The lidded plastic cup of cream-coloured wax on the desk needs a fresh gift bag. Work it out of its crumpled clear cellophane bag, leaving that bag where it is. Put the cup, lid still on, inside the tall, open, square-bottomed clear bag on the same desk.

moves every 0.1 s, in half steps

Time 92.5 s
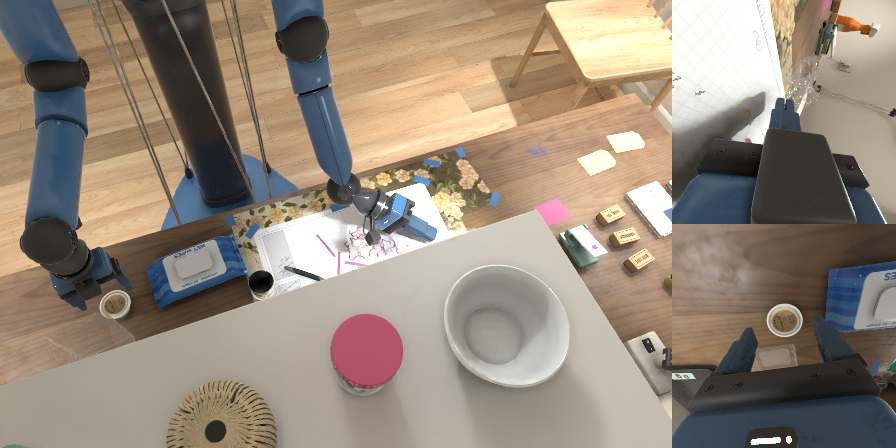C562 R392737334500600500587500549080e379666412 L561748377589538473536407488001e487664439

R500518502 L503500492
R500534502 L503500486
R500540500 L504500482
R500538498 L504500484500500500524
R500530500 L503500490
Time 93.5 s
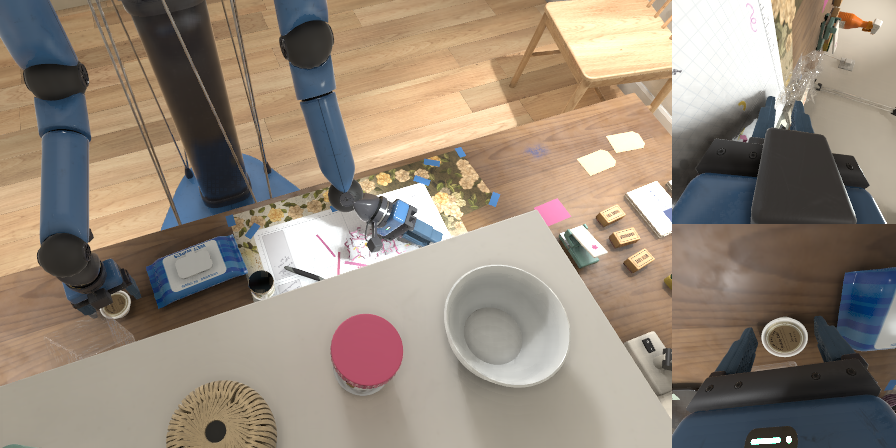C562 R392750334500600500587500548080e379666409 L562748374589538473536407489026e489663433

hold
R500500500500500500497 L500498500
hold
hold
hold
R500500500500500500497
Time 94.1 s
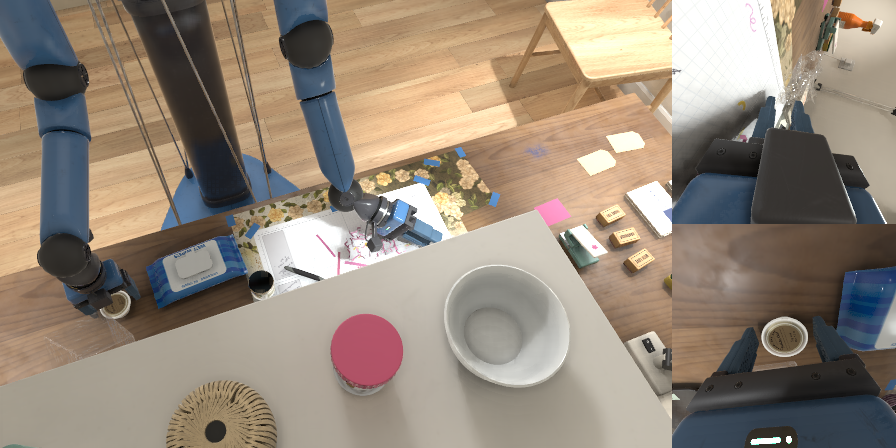C562 R392750334500600500587500548077e379666409 L562748374589538473536407489026e489663434

hold
R500498500500500500497
hold
R500500502500500500497
hold
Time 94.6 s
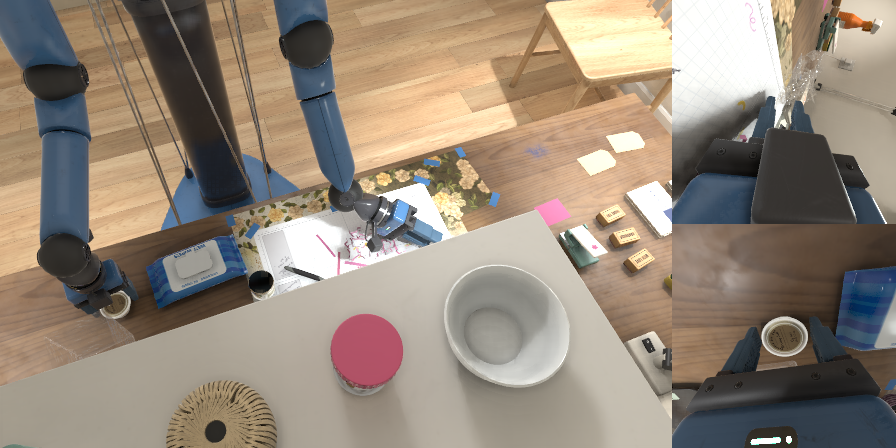C562 R392750334500600500587500548069e379666409 L562748374589538473536407489026e489663434

R500500500500500500497
hold
R500500500500500500497
hold
R500498500500500500497
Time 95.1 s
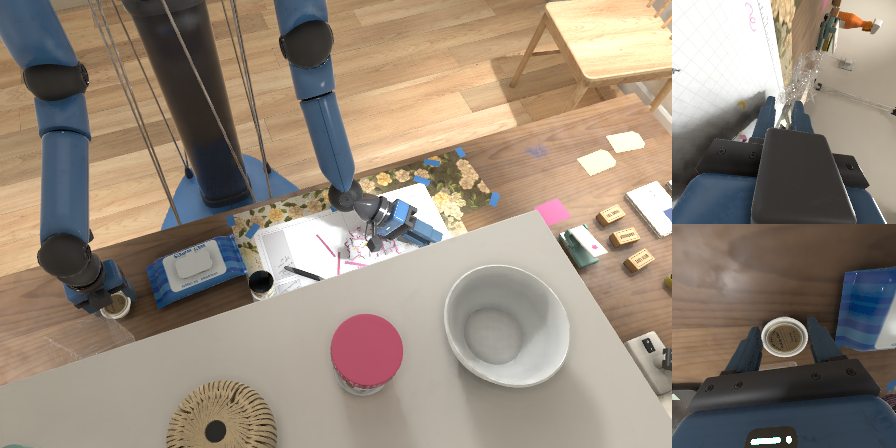C562 R392750334500600500587500548063e379666409 L562748373589538473536407489026e489663434

hold
R500500500500500500497
hold
L496498502
L487494505
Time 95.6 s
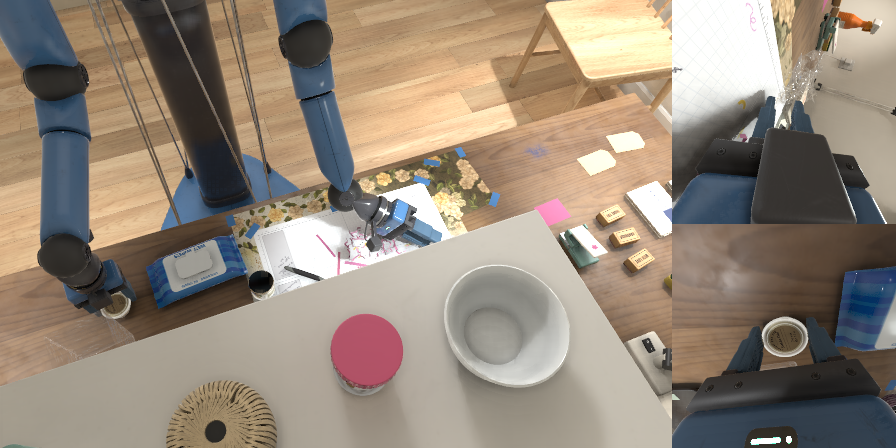C562 R392750334500600500587500548060e379666409 L562748374589538473536407489026e489663434

L477492508
L471490509
L471490509
L471490509
L473484509
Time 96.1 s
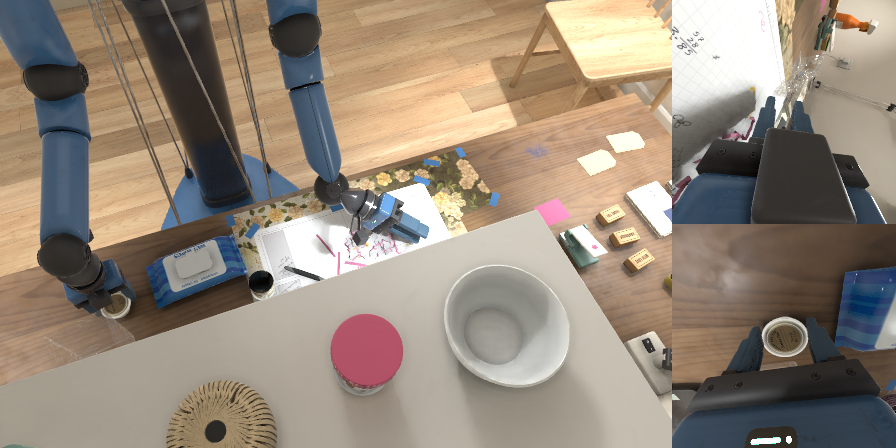C562 R392750334500600500587500548060e379666409 L554745376589538473536407489026e483665443

L473474509
L471458509
L473442509
L475440508
L479446506
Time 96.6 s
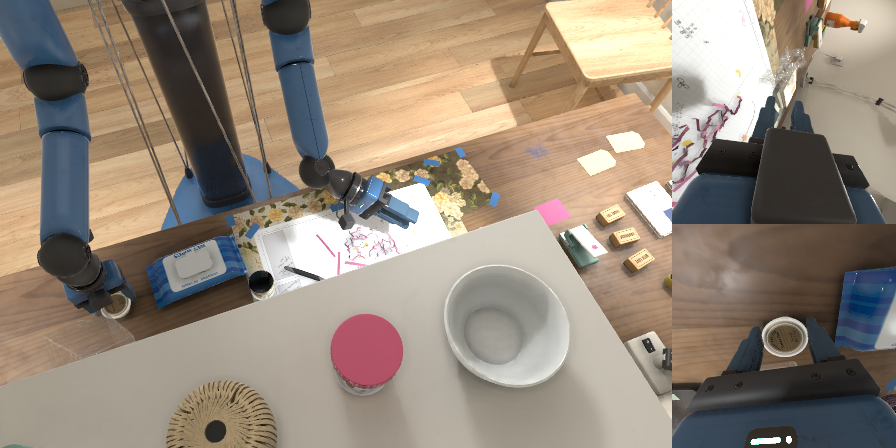C562 R392750334500600500587500548060e379666408 L546732378588538473536407489026e478666458

L485458505
L490470501
L494482501
hold
hold
hold
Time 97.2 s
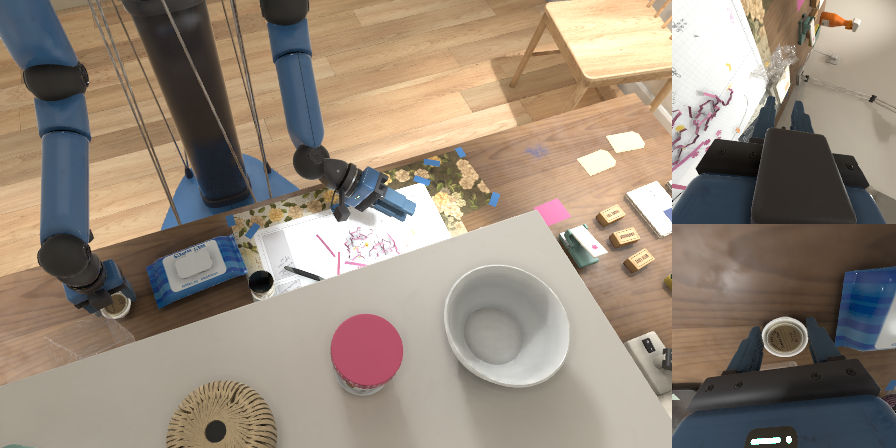C562 R392750334500600500587500548060e379666408 L544726379589538473536407489026e477666463

R500480500
R500458500
R500444500
R500436500
R500422500
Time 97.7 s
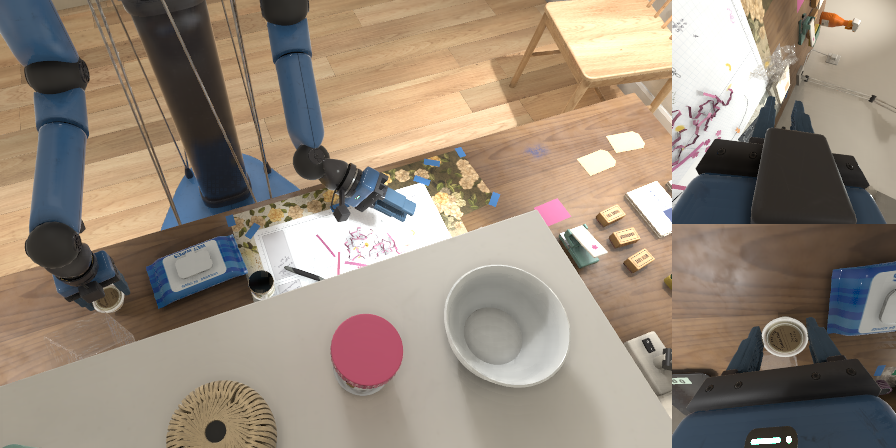C562 R392739334500600500587500548060e379666412 L544726379589538473536407489026e477666463

R500408498
R498400496
R499400494
R501406490
R502418480
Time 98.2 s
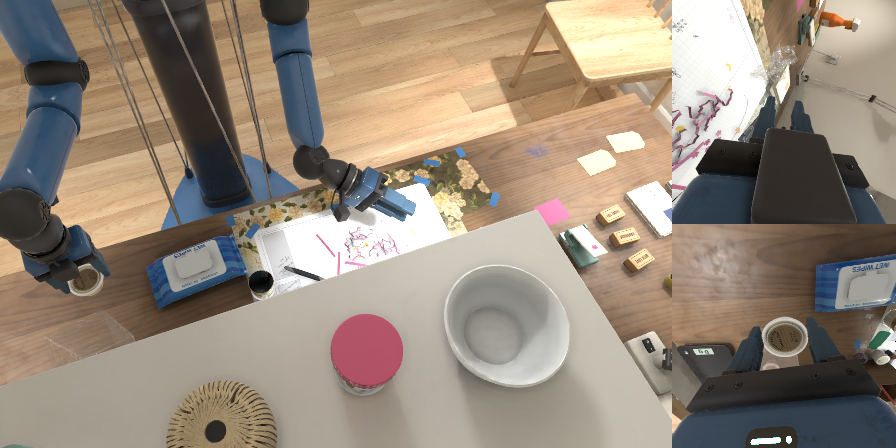C562 R392712332500600499587500548060e379666411 L544726379589538473536407489026e477666463

R504444462
R508470443
R509488429
R510498423
R510500423
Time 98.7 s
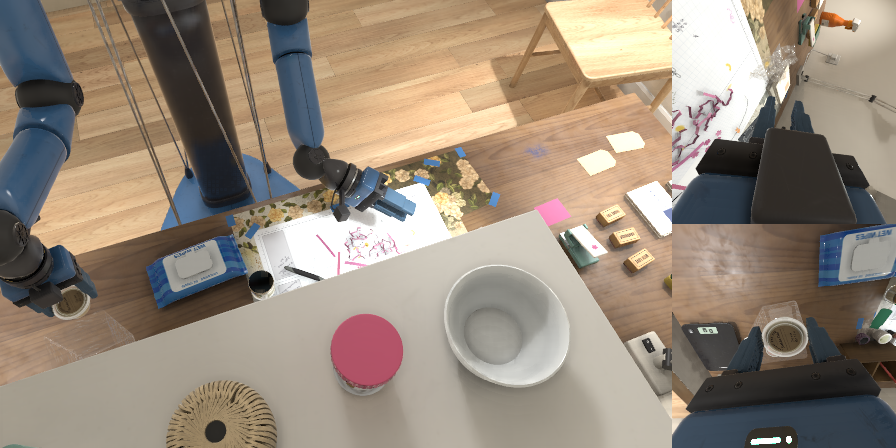C562 R394704316500600500587500548060e382663393 L544726379589538473536407489026e477666463

R507502428
R504510456
R501516486
R500512500
hold
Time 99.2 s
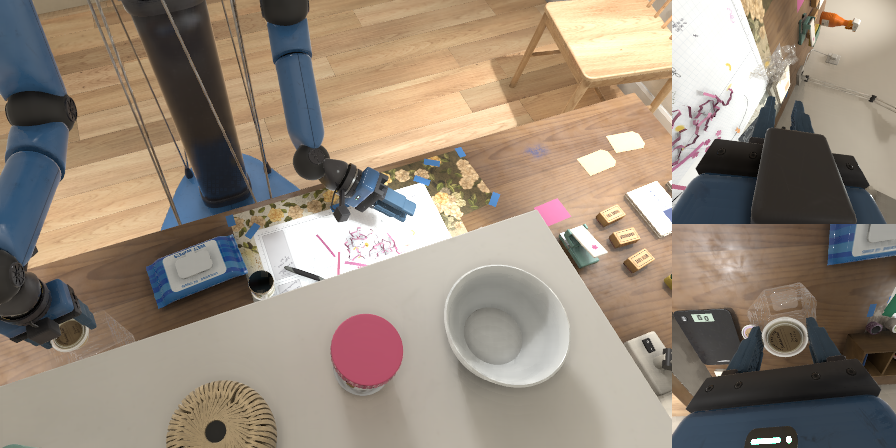C562 R395707306500600500587500548060e383660384 L544726379589538473536407489026e477666463

hold
hold
R500520500
R500542500
R500548500
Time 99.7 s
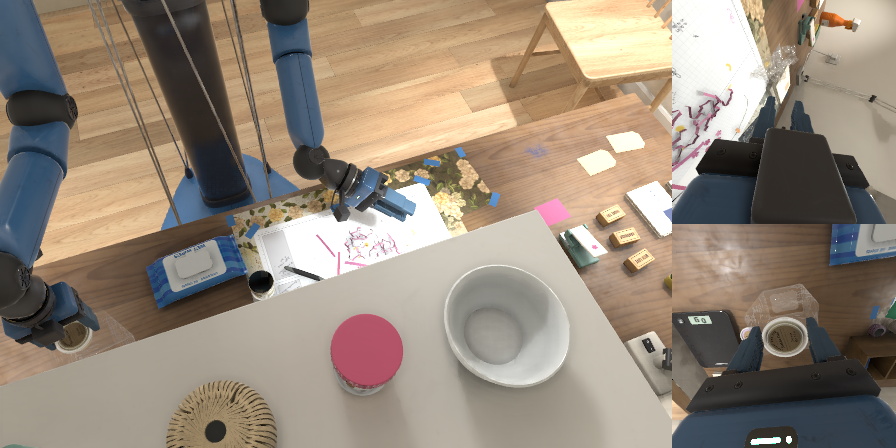C562 R395712306500600500587500548060e383661385 L544726379589538473536407489026e477666463

R500546500
R500546500
R500546502
R500544502
R500542500
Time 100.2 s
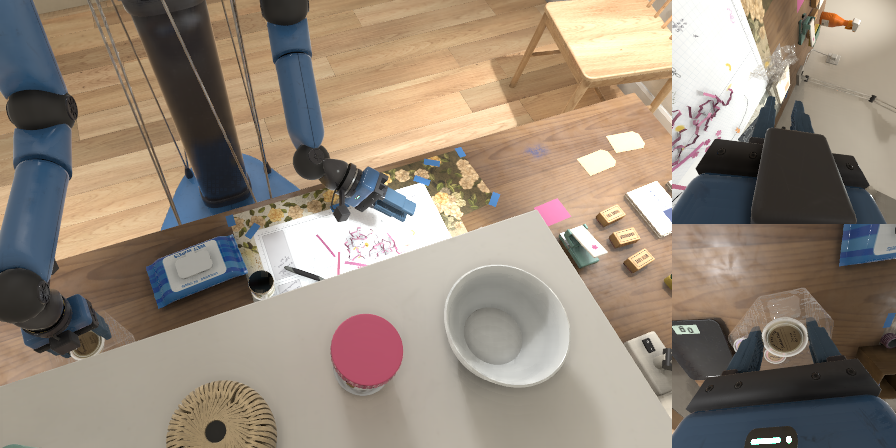C562 R395725306500600500587500548060e383661385 L544726379589538473536407489026e477666463

R500540500
R500538500
R500538500
R500538500
R500538502
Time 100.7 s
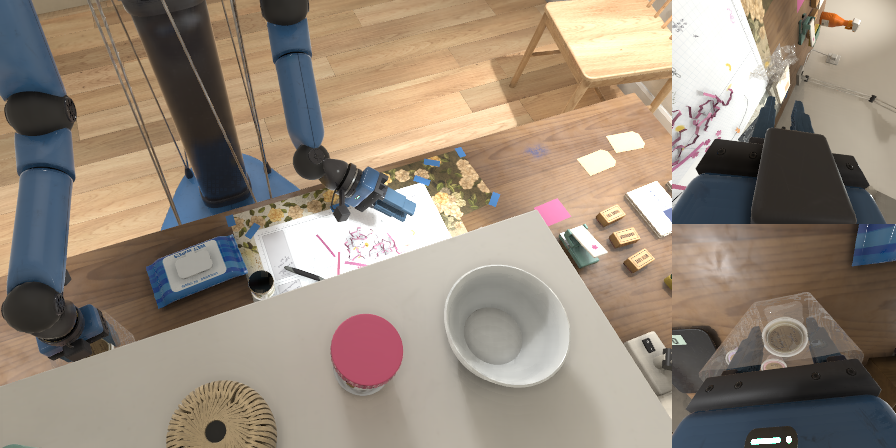C562 R395737306500600500587500548060e383660383 L544726379589538473536407489026e477666463

R500538502
R500540500
R500538500
R500528500
R500518500
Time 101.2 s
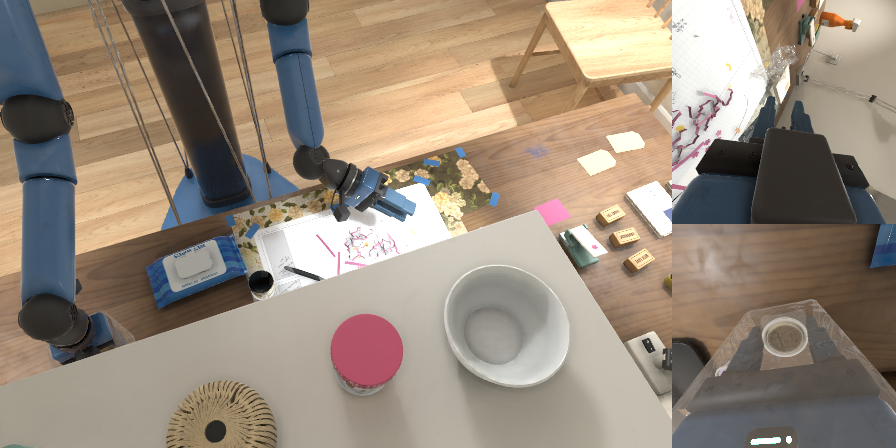C562 R395747306500600500587500548060e384658380 L544726379589538473536407489026e477666463

R500514500
R500512500
R500506500
R500502500
hold
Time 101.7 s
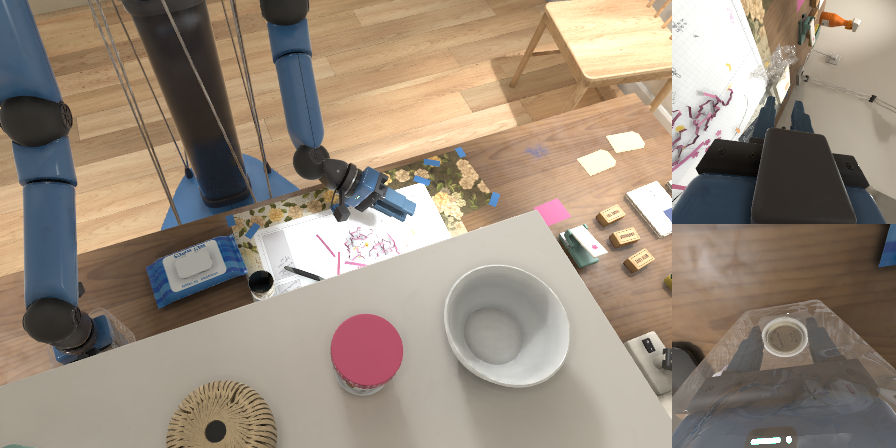C562 R395750306500600500587500548060e384657378 L544726379589538473536407489026e477666463

hold
R500498502500500500508
hold
R500500500
hold
hold
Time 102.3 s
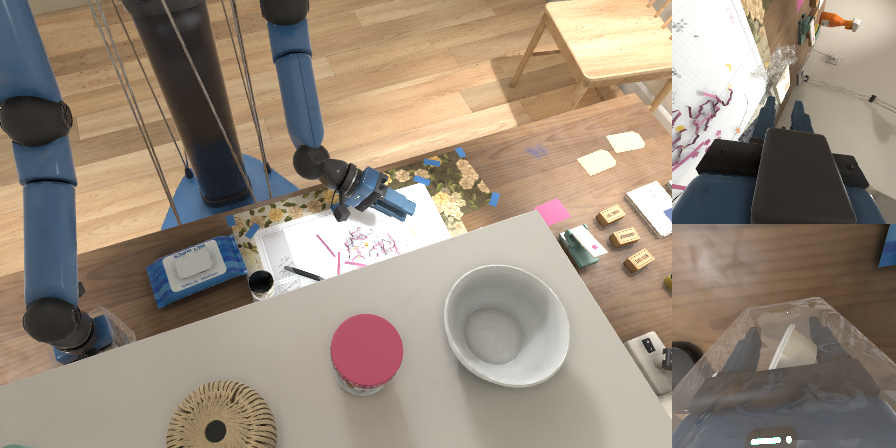C562 R395750306500600500587500548068e384657378 L544726379589538473536407489026e477666463

hold
hold
hold
hold
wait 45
R500498500
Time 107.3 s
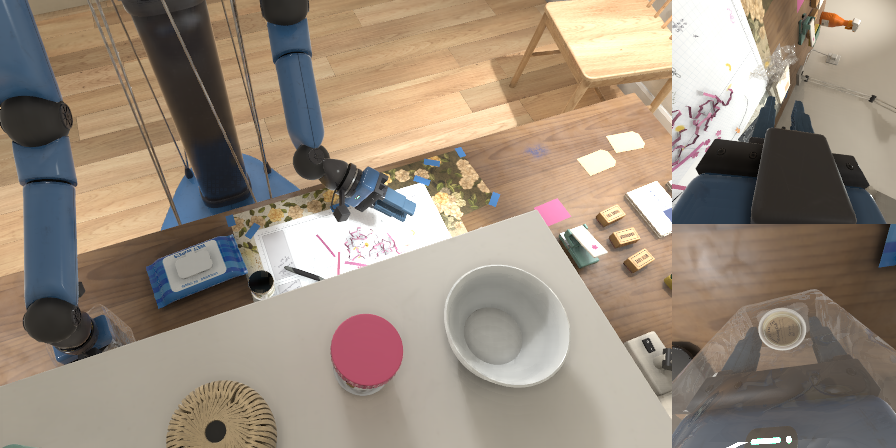C562 R395750306500600500587500548068e384657378 L544726379589538473536407489026e477666463

R500488500
R500480502
R500474502
R500470500
R500460500
